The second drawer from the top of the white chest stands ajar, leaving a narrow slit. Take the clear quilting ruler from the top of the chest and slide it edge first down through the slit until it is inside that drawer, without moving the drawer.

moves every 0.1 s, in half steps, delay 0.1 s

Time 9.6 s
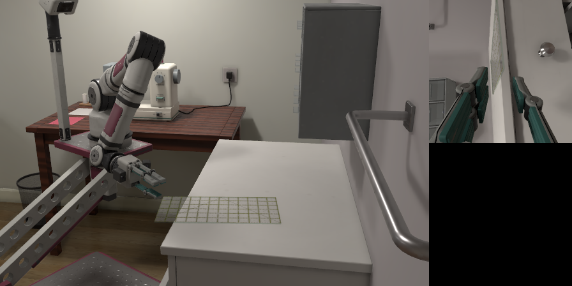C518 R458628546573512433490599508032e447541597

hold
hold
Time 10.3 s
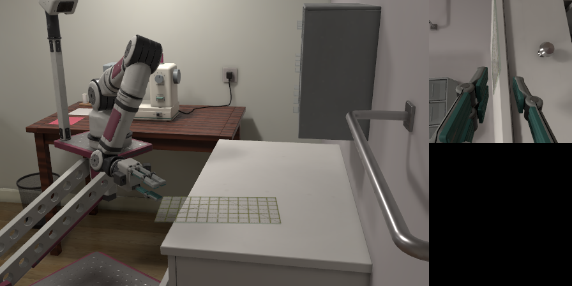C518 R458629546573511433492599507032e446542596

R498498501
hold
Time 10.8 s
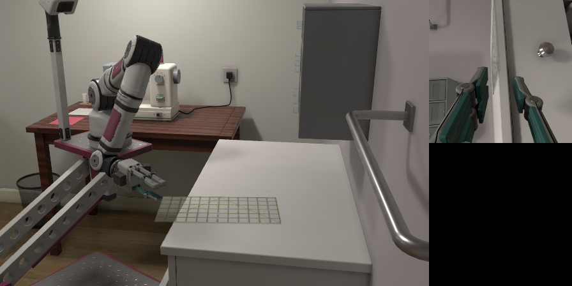C518 R458629546573511433492599507032e446542596

R538500462493500492500e464506476
R540498463493500492500e460506475
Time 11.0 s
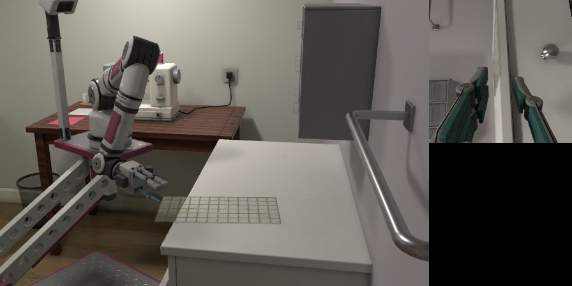C518 R461629543573508433494600505032e444542594

R533498466494500494500e463506479
R527498474496498495500e483508487
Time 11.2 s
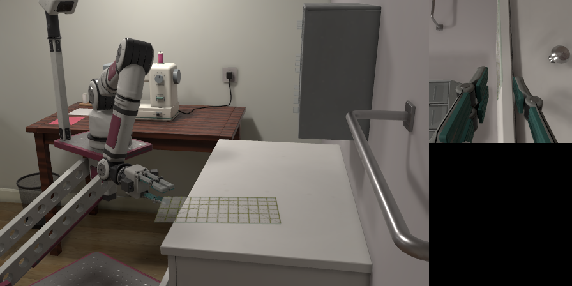C518 R466629538574503432498600502032e440543591

R526496477e499506496
R523496480
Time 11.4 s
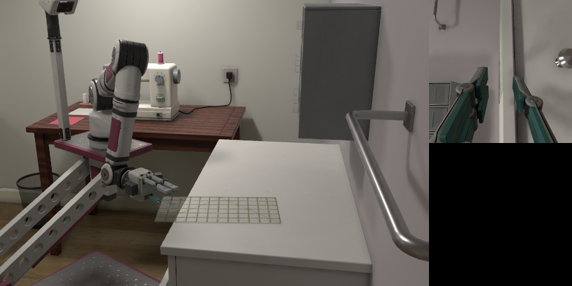C518 R469629535574501433499600500032e437544590

R513498487
hold
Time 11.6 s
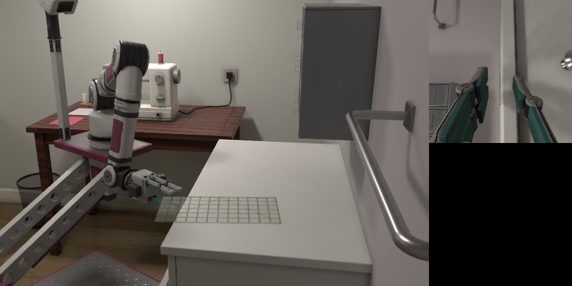C518 R472629533574500433500600500032e438544590

R498496501
R498496501500500500468
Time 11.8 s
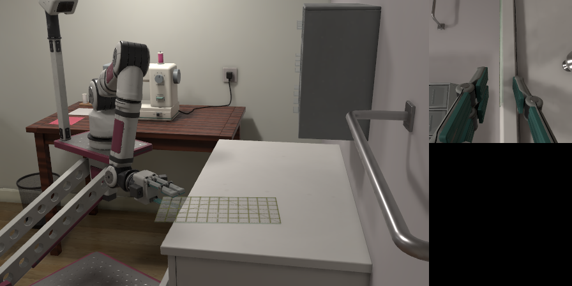C518 R472630532574500433500600500032e438544590

hold
hold
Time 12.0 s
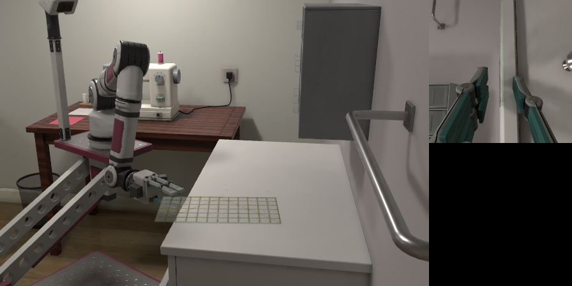C518 R472629532574500433500600500028e438544590

hold
R496492501
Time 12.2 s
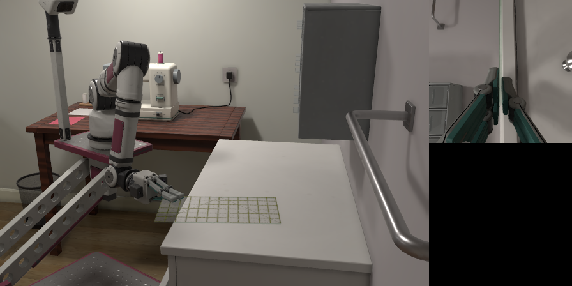C518 R472630532574501433499600500002e438544590

R493474504
R491454510501498502500
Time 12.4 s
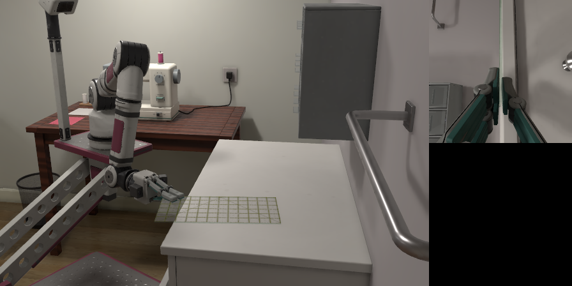C518 R472629532574501433499600500002e438544590

R487448525500492506500
R483448544501484510500
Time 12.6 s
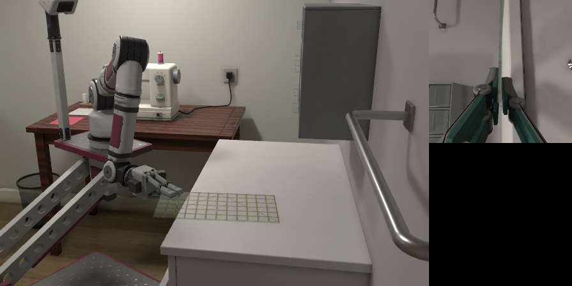C518 R471625533575502433498600501003e437539592

R479446564502478512500
R477440582505472515500
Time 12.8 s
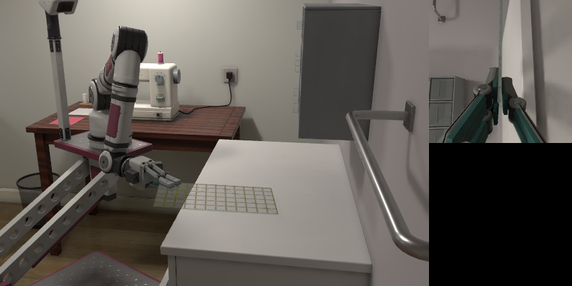C518 R470620538578506438494600501003e436532596

R475440589506470517500
R475438589508470516500
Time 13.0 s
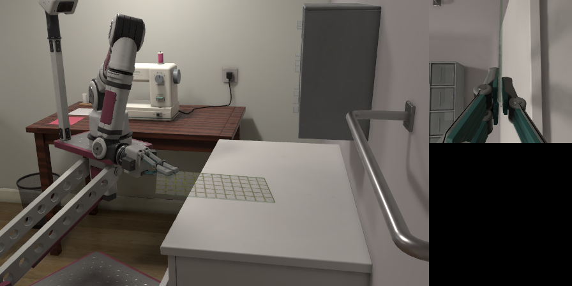C518 R467614547583512446487599503003e434524602

R476438591510470516500e452418575
R473438589510468516500
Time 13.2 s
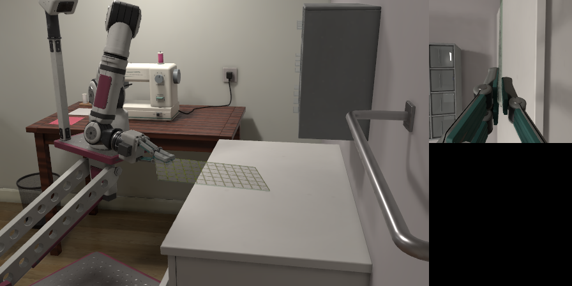C518 R464608556588520456480598504003e430515610

R466444581511470515500
R459450573513470515500
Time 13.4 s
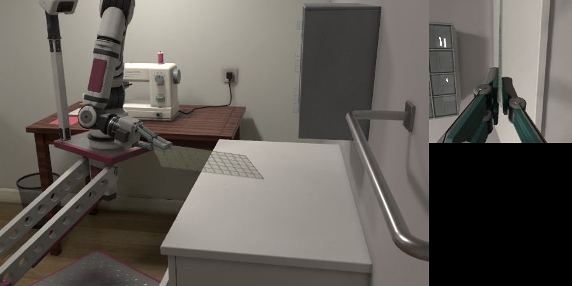C518 R462601566591528468472596505003e424505619

R445460563515468514500
R435470551515468512500
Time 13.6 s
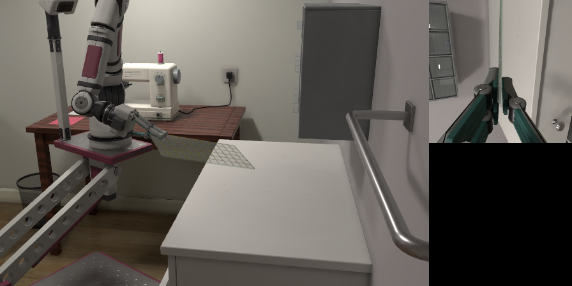C518 R458596574592535480466594506003e419499627

R425478540516468509500
R417482536518470509500
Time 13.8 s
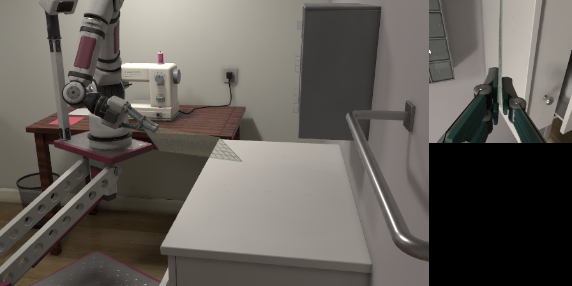C518 R451593580591541493460591506003e415497631

R416486533518470511500
R421492529518470511500
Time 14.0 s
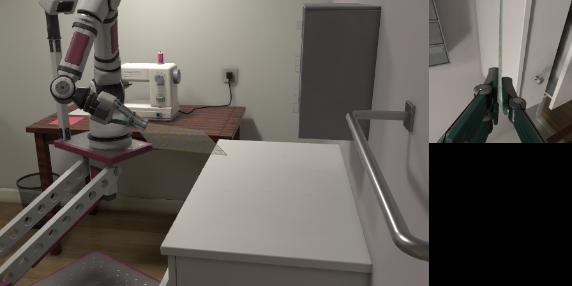C518 R442592584589544506455589507003e412497630

R446516516520474514500
R481540500520478521500
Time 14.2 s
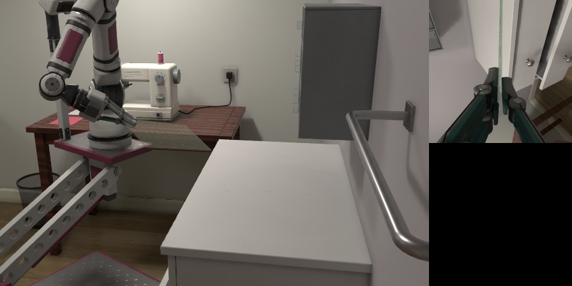C518 R433591588586548519450587507003e411498628

R518564485518484523500
R544580473515490527500
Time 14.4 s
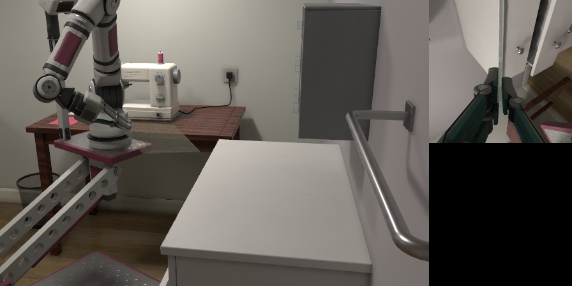C518 R431595588580552530443582509003e413501623

R554588467513492527500
R554586467511492526500
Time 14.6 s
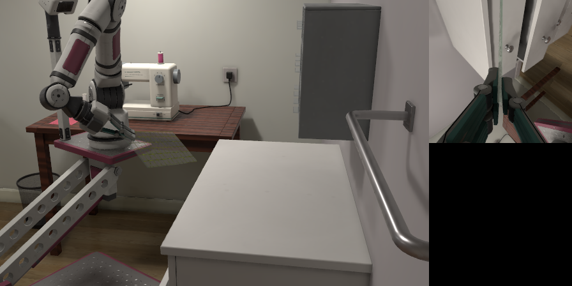C518 R435604585573558536435575511003e419506617

R553584469510494522500
R552580474510496518500
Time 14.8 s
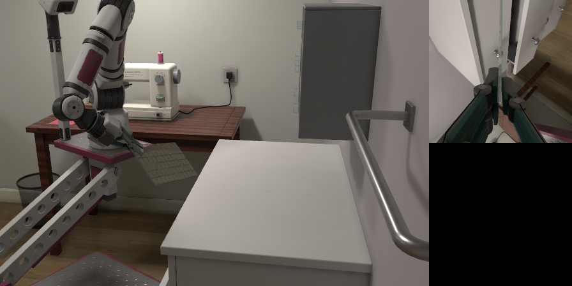C518 R441614582565564541427567512003e427512612

R544566481509498514500
R529544486505498509500
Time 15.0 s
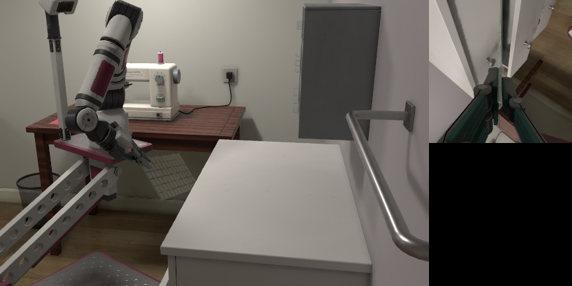C518 R447623579559567545422561513003e433519607

R515524493
hold
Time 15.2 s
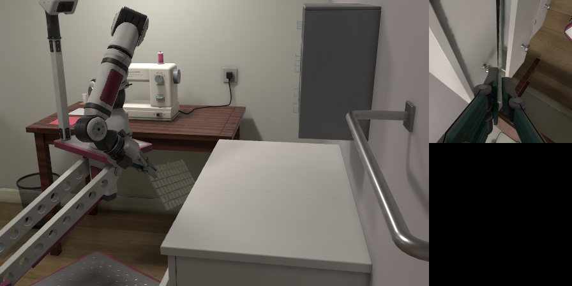C518 R451628577556568547419558513003e437523605

hold
R499494498
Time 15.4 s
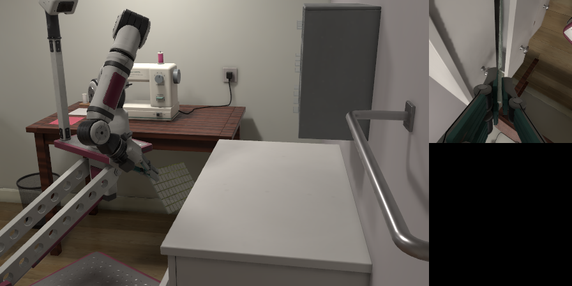C518 R452630577556568547419557513003e437524604

R499496498502500499500
hold
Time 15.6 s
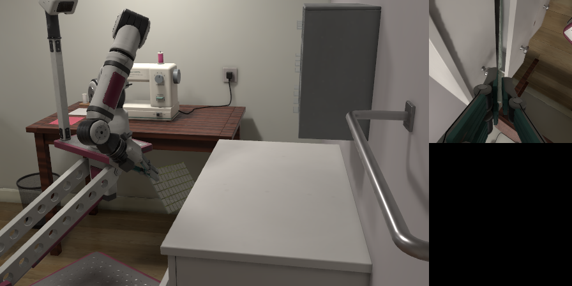C518 R452629577556568547419557513003e437524604

R500500500
R510514499
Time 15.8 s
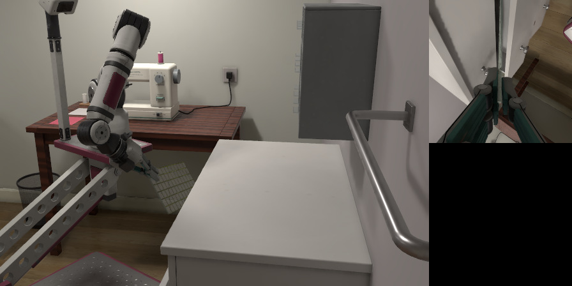C518 R452629577556568547419557513003e437524604

R522532497
R534546495
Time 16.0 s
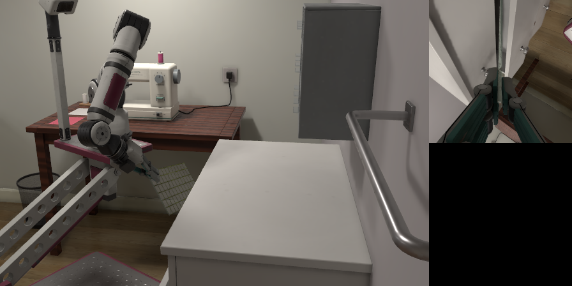C518 R453631576556568547419557513003e438525603

R540556493
R546566493
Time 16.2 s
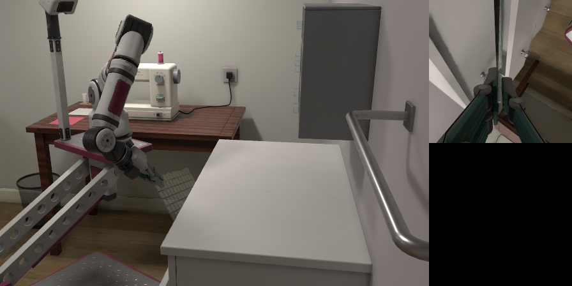C518 R456636576556568547419557513003e440529601

R548572492
R552576491
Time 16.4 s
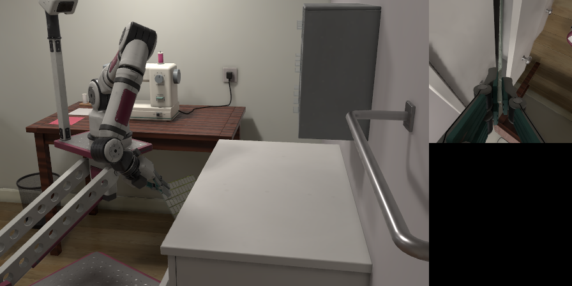C518 R461644575556568547419557513003e443534599

R552574491
R546564493
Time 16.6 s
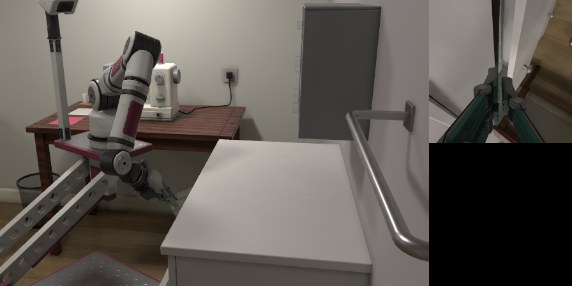C518 R467652574556568547419557513003e446541596

R536552494
R528540497
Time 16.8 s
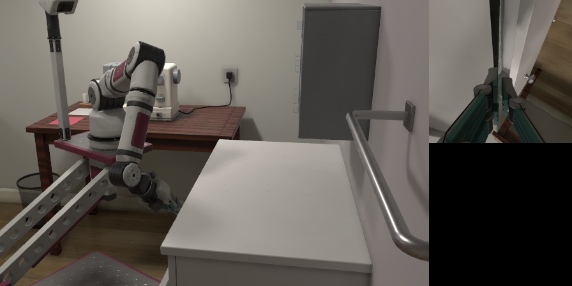C518 R473660573556568547419557513003e449548594

R524532496
R520526496
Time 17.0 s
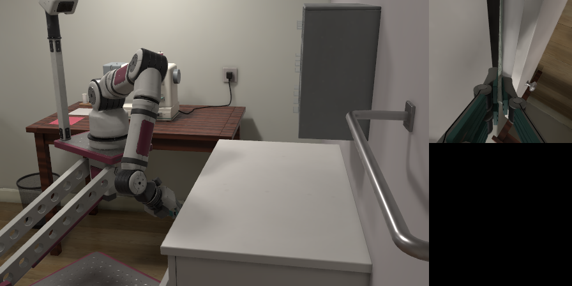C518 R476665573556568547419557513003e450552593

R516524497
R510512499
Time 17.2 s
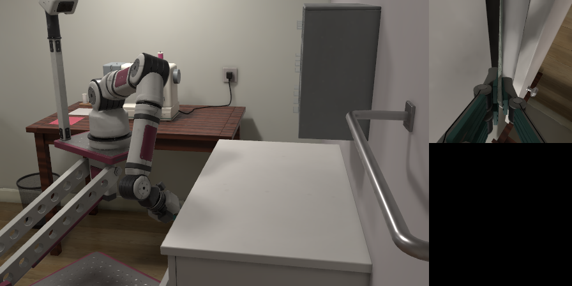C518 R479669572556568547419557513003e451555593

hold
hold
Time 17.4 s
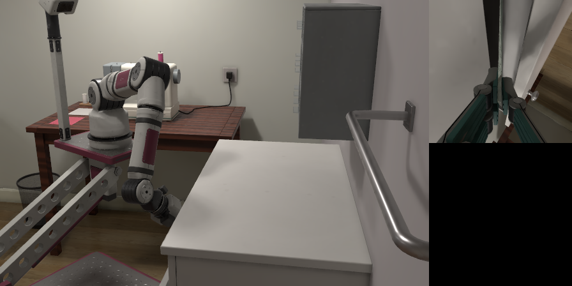C518 R480671572556568547419557513003e452557592

hold
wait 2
R498498501500500500510
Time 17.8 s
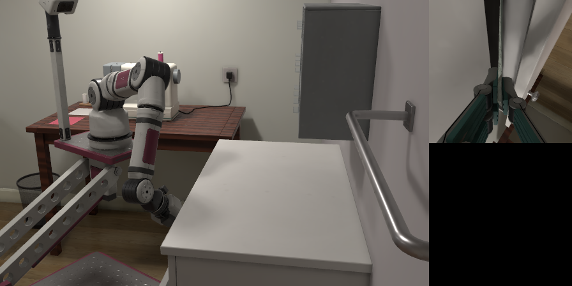C518 R480671572556568547419557513003e452557592

R498498501500502500508
hold
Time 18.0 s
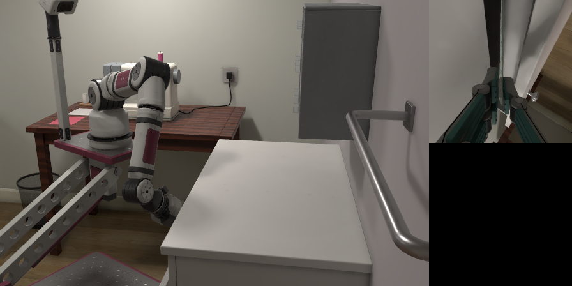C518 R480671572556569547419557513014e452557592

hold
R490486501
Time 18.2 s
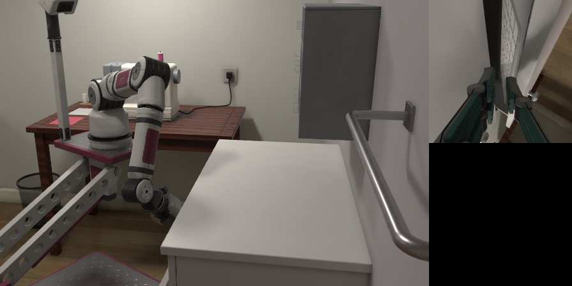C518 R480671572556568546419557514014e452557592

R476466504
R466452505
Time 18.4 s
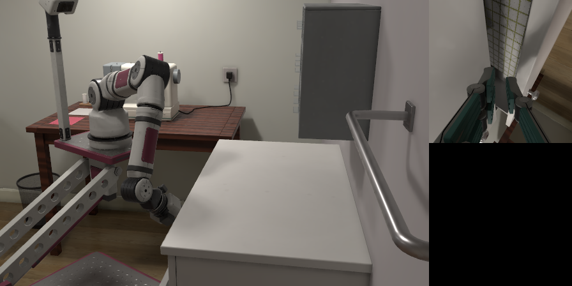C518 R479669572556568547419557514014e452556592

R460446505
R450442508502498499540
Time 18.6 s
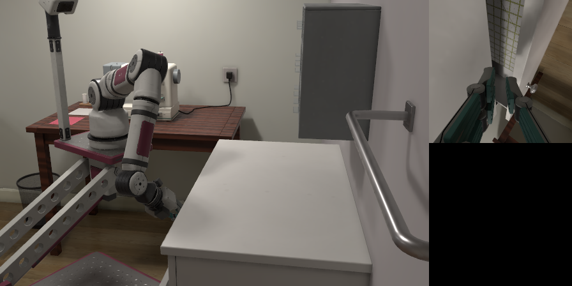C518 R475664573556568546419557514014e450551593

R441436512502498499540
R440438510500500500540e477452514
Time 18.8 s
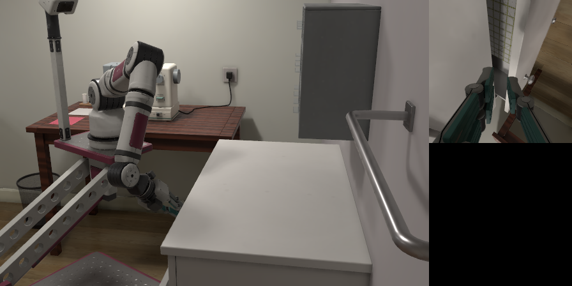C518 R469658574556568547419557514025e448546594

R446446508500500500540
R462464506502498499540
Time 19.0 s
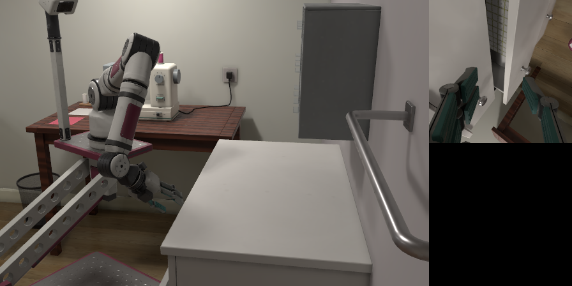C518 R463651575557568546419557514061e445540596

R482484504502498499540
R496494501500498500529
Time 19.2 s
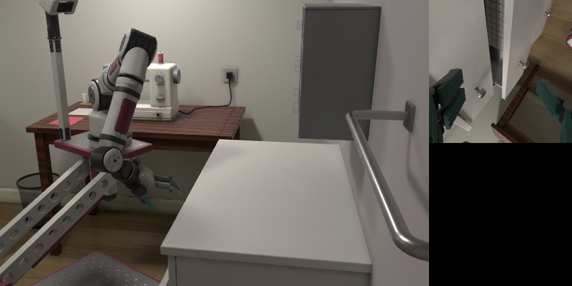C518 R459648575557568547419558514104e443537597

R500498500
hold
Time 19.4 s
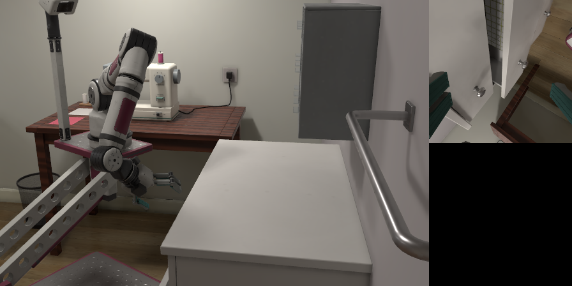C518 R460648576556568547419557513120e443537597

hold
hold
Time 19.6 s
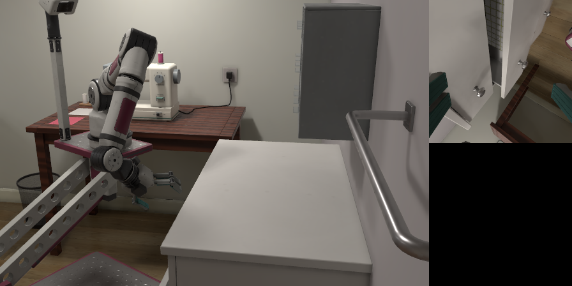C518 R459648575556568547419557513120e443537597

hold
hold
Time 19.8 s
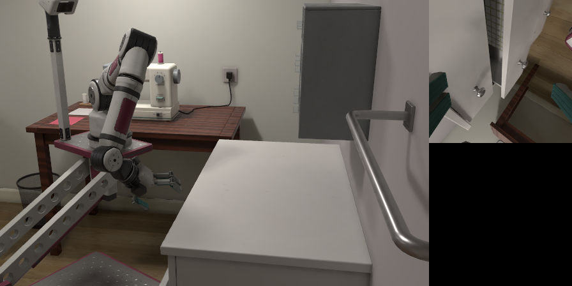C518 R459648575556568547419557513120e443537597

hold
hold
